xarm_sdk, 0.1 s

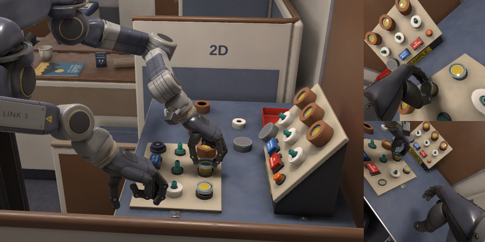R 341 -251 131, 0 0 -100, 94 34 0, 68, tips 15 5 124, 24 88 126, 6 88 126, -10 40 66, -22 39 59. L 482 39 53, -1 0 -100, -100 1 1, 36, tips 15 -21 124, 24 -71 126, 6 -72 125, -10 -42 56, -22 -42 51. Base. Camera 490 -989 699, -6 89 -46, 100 7 0
right.set_servo_cartesian([341.1, -251.1, 131.3, -179.9, -0.3, 110.1])
right.set_gripper_position(601)
right.move_thumb(15.1, 5.3, 124.4)
right.move_index(23.5, 88.1, 125.5)
right.move_middle(6.2, 88.1, 125.6)
right.move_ring(-9.9, 39.9, 66.1)
right.move_little(-21.5, 38.8, 59.5)
left.set_servo_cartesian([482.1, 39.1, 53.4, 179.6, 0.2, -90.3])
left.set_gripper_position(318)
left.move_thumb(14.9, -20.8, 124.2)
left.move_index(23.8, -71.5, 125.6)
left.move_middle(6.3, -71.9, 124.9)
left.move_ring(-10.4, -42.3, 56.0)
left.move_little(-22.0, -42.2, 50.7)
base.move(0.0, 0.0, 0.0)

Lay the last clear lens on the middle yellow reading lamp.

right.set_servo_cartesian([341.0, -251.1, 131.3, -179.9, -0.3, 110.1])
right.set_gripper_position(602)
right.move_thumb(15.1, 5.4, 124.5)
right.move_index(23.5, 88.3, 125.5)
right.move_middle(6.1, 89.0, 125.6)
right.move_ring(-9.9, 40.0, 65.7)
right.move_little(-21.3, 38.9, 59.6)
left.set_servo_cartesian([482.0, 38.3, 44.8, 179.6, 0.2, -90.3])
left.set_gripper_position(186)
left.move_thumb(15.9, -35.3, 121.3)
left.move_index(22.7, -63.6, 123.4)
left.move_middle(6.2, -64.7, 123.0)
left.move_ring(-10.6, -42.5, 55.9)
left.move_little(-21.6, -42.2, 50.6)
base.move(-0.1, 0.0, 0.0)
